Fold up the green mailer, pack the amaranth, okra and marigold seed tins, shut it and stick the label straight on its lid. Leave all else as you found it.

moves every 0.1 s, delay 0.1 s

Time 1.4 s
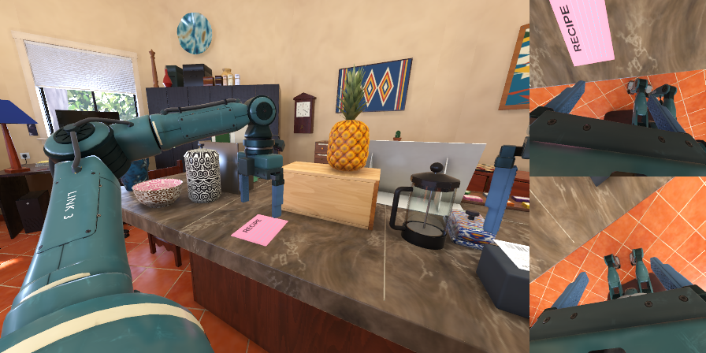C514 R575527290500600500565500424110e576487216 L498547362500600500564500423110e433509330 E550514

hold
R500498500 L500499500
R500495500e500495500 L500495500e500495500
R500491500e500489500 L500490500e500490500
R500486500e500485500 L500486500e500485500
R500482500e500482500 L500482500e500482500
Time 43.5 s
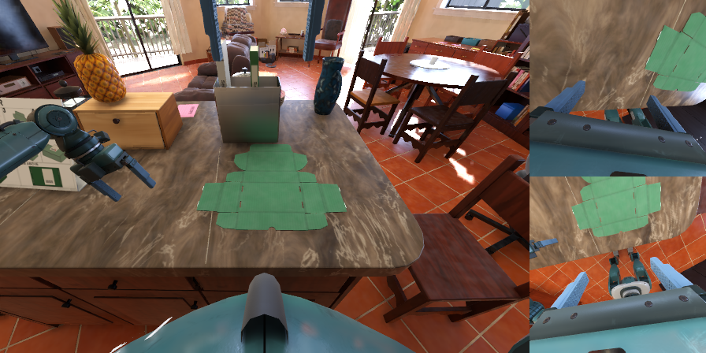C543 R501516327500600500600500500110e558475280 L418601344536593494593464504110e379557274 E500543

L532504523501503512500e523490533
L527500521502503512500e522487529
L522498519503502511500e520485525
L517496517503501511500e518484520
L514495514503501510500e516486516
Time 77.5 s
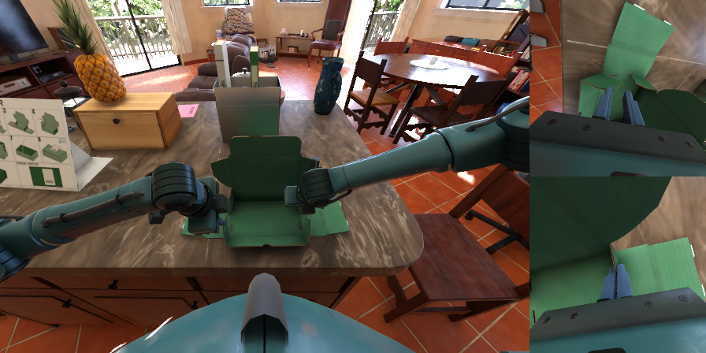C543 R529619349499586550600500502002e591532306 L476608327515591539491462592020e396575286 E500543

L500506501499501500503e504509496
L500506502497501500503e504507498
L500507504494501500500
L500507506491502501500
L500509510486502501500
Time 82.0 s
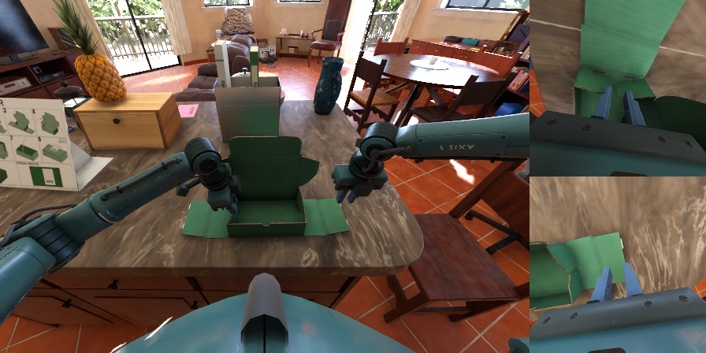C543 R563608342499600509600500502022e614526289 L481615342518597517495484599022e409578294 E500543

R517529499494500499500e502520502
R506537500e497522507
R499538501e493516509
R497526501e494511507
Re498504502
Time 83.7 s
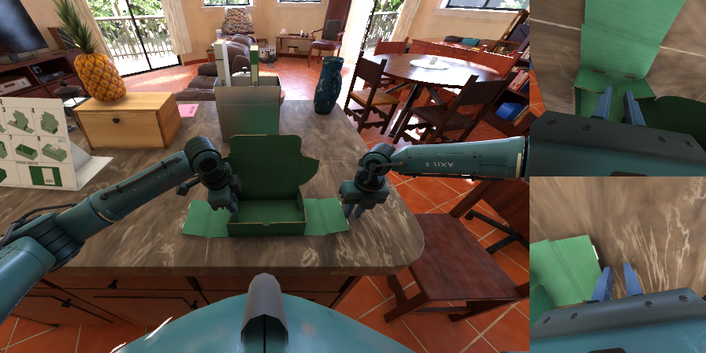C543 R568625342499600501600501502022e612534292 L481614342518597517495484599022e409577294 E500543

R496496501499500514500
R495489501500500517500
R493484501500500518500
R489486501499500517500
R486492501499500516500
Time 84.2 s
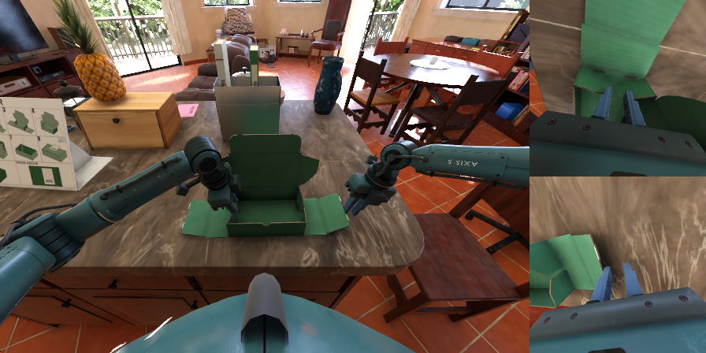C543 R564619342469595499595531502022e619538285 L481614341518597517495484599022e409577294 E500543

R482497501500500515500
R480500501500501514538
R480499501500500512500
R482495500500500509500
R481489500500500502500e497494504
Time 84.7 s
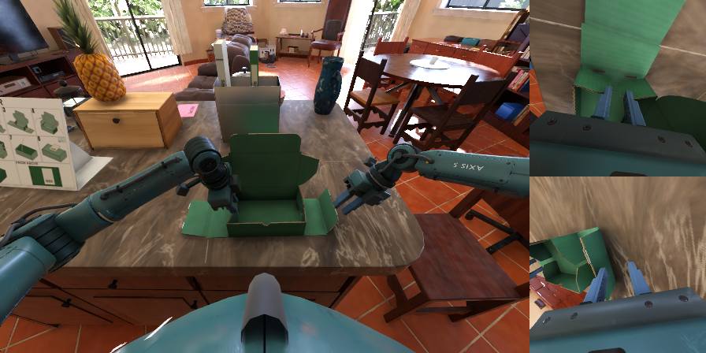C543 R555617342448585499585552502041e621542283 L481614341518597517495484599022e409577294 E500543

R478485500499500496500e492485511
R474484500499500493500
R471486501500500492500
R468489501500500493500
R467492502501500496500
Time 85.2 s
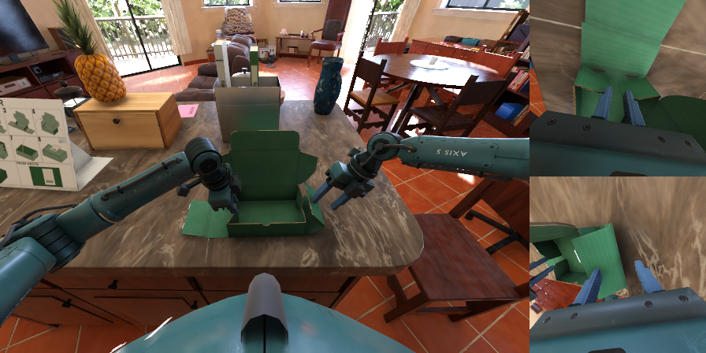C543 R540609341457590499590543502059e613536291 L482615341518597517495484599022e409578294 E500543

R469499507506503499500
R473505513512506501500
R480509512515507501500
R486510508516507499500
R489510506515507497500e490490507
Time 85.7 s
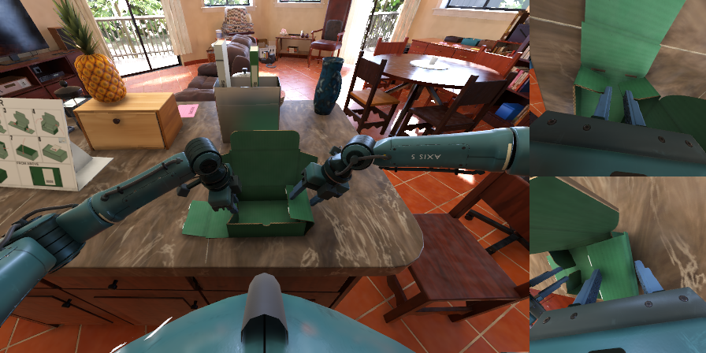C543 R527611345459588523591542502059e608533296 L482615341518597517495483598022e409578294 E500543

R492509505514506496500
R496511505513505492500
R501513505512505488493
R503513506511504487500
R505513507511503486485
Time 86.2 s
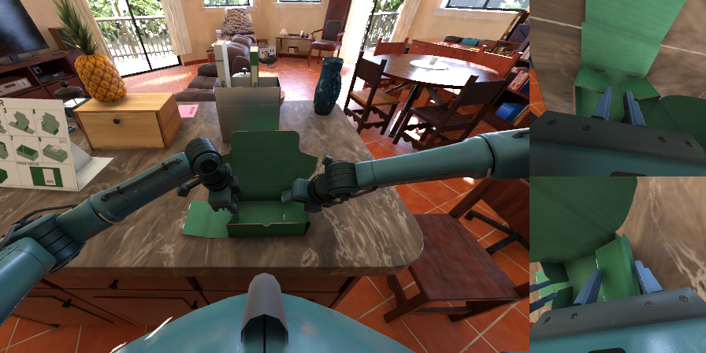C543 R525616347475584548596527503053e601534301 L482615341518597517495484599022e409578294 E500543

R506512506511502486500
R507510505511502486488
R507508505511502486500
R507505505511502488485
R505503504507501493500
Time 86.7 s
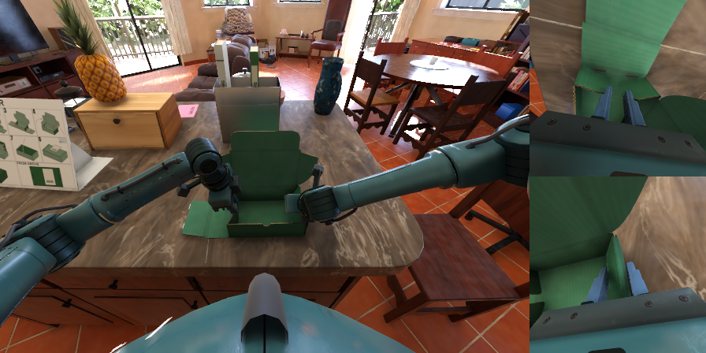C543 R527619349496575566600503503024e593539306 L482615341518597517495484599022e409578294 E500543

R505502503502501497483
R505502503
R504502502
hold
hold
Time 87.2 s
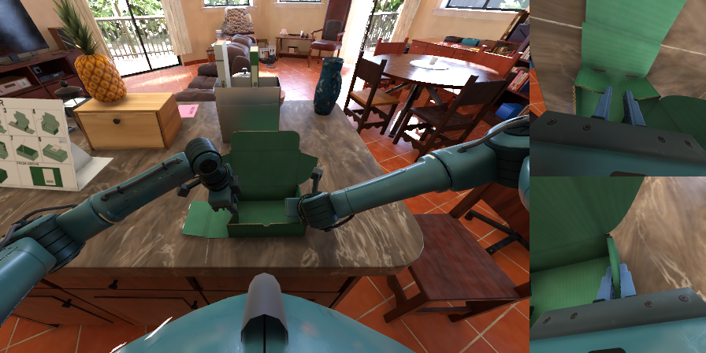C543 R528620349498574567600501502010e593539306 L482615341518597517495484599022e409578294 E500543

R502502502500500499497
hold
hold
hold
R502508502
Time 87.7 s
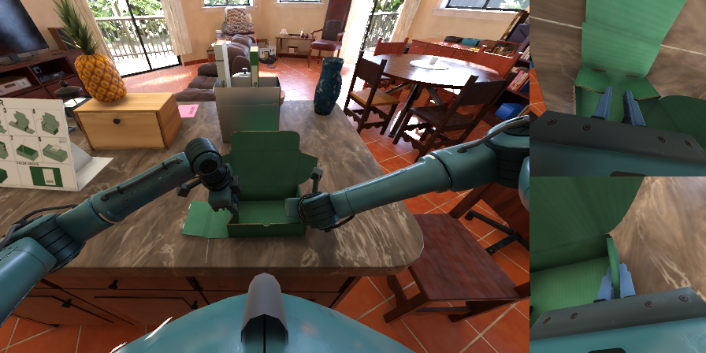C543 R529620349498574567600500503009e593539306 L482615341518597517495484599022e409578294 E500543

R502514502
R502520502
R502526502499500500505
R502526501
hold
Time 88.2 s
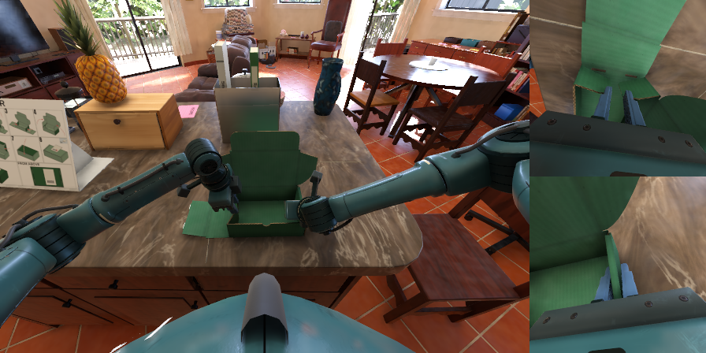C543 R528623349498574568600501502014e592542307 L482615342518597517495483598022e409578294 E500543

hold
hold
hold
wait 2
R503518504
R503520504
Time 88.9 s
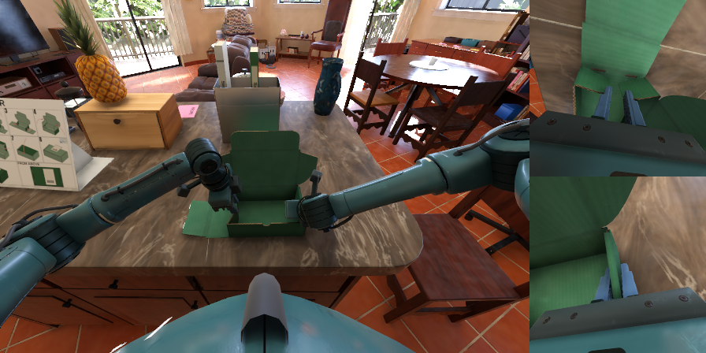C543 R528623349497576565600502503014e593541307 L482615342518597518495483598022e409578294 E500543

hold
R503520504
hold
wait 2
R503505504e495502502
R503493504504501498494e499494501
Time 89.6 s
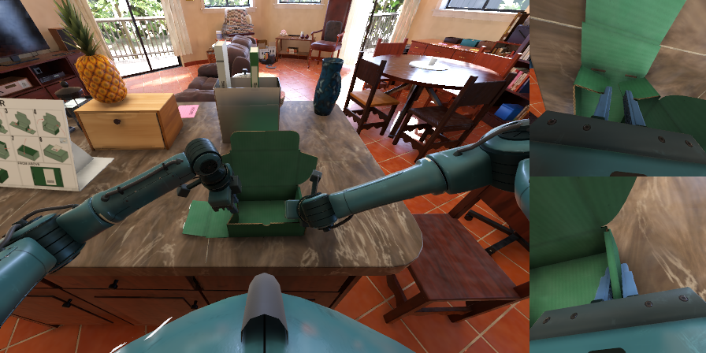C543 R528623349497577564600502503014e593541307 L482615342518597518495483598022e409578294 E500543

R502492505
hold
R501498503
hold
R501499503502500500497
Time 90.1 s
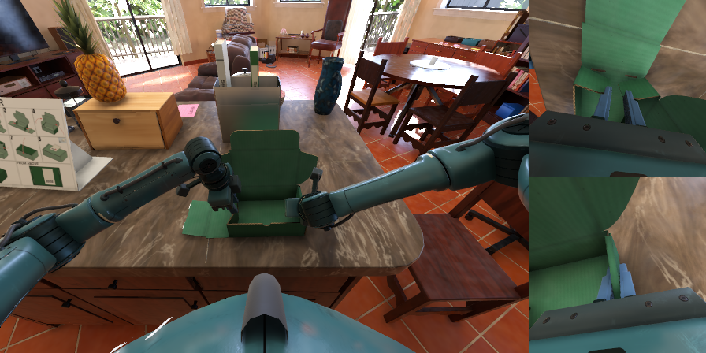C543 R529621349498576566600500502009e592539306 L482614341518597517495484599022e409578294 E500543

hold
R502504503
R502510502
R502517502
R502525502501500500504
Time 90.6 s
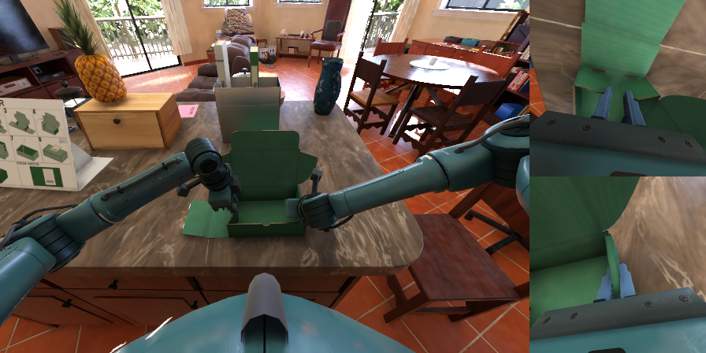C543 R529622350498574567600500502009e592540307 L482615342518597518495483598022e409578294 E500543

R502527502
hold
hold
hold
hold
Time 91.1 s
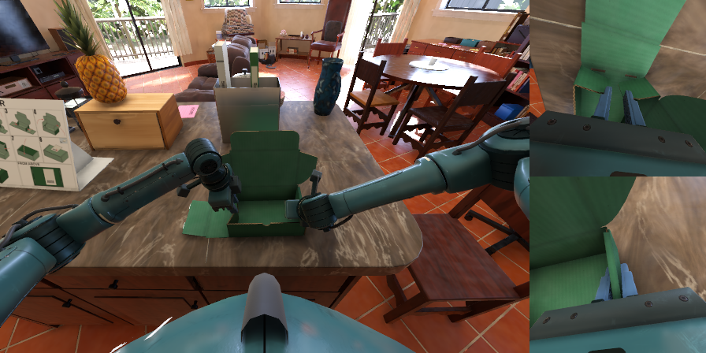C543 R528623349497576564600502503013e592541307 L482615342518597518494483598022e409578294 E500543

hold
hold
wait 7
R503505504
R503493504504501498495
R502492504
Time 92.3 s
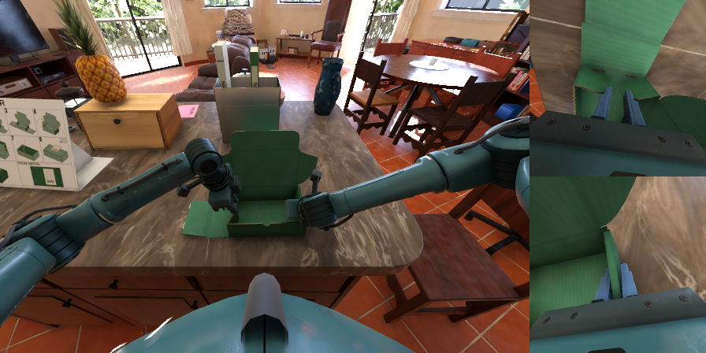C543 R529622348497577564600501503013e593539306 L482615341518597517495484599022e409578294 E500543

L498512499
hold
hold
R501499502502500500497
R501500502
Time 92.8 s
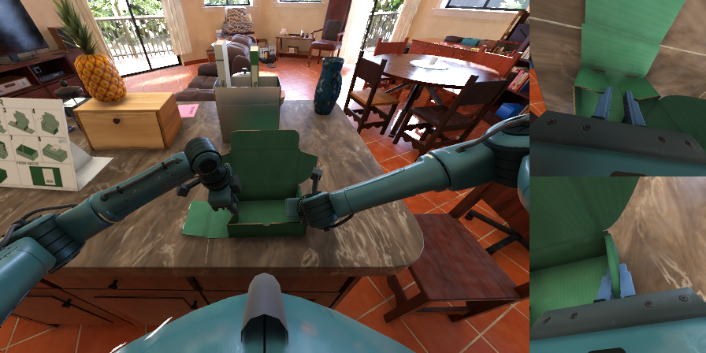C543 R529621349498575566600500502009e592539306 L482615341518597517495484599022e409578293 E500543

R501504502
R501510502
R501517502
R502525502501500500506
R502527501
